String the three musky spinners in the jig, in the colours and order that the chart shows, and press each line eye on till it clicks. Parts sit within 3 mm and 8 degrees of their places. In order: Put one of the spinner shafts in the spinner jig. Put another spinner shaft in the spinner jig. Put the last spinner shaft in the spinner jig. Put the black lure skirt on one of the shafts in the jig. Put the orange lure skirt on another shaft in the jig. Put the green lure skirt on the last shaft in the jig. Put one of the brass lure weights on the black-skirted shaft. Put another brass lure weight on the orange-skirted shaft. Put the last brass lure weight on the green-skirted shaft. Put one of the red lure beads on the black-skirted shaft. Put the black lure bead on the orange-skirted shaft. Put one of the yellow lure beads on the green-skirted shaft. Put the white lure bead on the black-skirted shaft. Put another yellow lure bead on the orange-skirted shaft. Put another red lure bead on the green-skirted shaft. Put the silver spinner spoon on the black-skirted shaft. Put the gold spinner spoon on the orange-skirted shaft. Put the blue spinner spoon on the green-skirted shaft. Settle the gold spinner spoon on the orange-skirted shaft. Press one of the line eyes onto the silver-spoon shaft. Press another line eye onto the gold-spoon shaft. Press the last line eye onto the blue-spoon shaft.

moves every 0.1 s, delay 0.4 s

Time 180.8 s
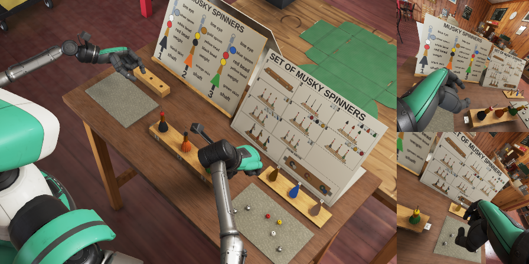C553 R531756404500600500583500555011t518528606i517566608m507543574r490540566l478539559e513710306 L453750497568550446438500422014t515473624i515432626m506457574r490460566l479461560e334737458

R528533468500510500500
R526535471500509500500
R523534475500507499500
R516528482500505499500
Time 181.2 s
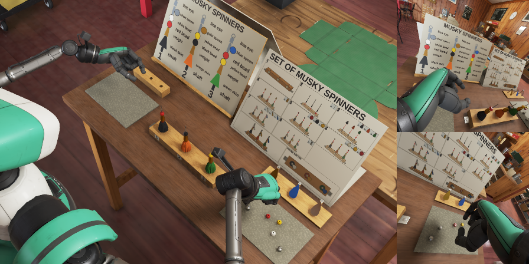C553 R543768390500600500590500545011t518528606i517566608m507543574r490540566l478539559e510712295 L453750497568550446438500422014t515473624i515432626m506457574r490460566l479461560e334737458

R510519488
R505510495500502500500
R502503498
hold
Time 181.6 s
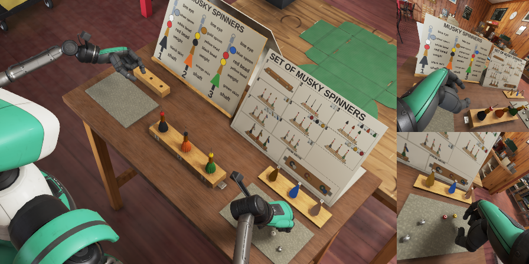C553 R553783379500600500594500534011t518528606i517566608m507543574r490540566l478539559e507713290 L453750497568550446438500422014t515473624i515432626m506457574r490460566l479461560e334737458

hold
hold
R499505500
R499512500
R499519500
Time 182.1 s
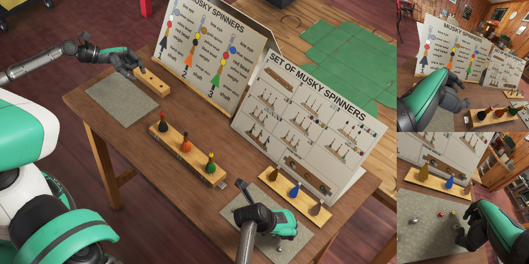C553 R555786377500600500595500532011t518528606i517566608m507543574r490540566l478539559e507714290 L453750497568550446438500422014t515473624i515432626m506457574r490460566l479461560e334737458

R500520500
R500517500
R500511500
hold
hold
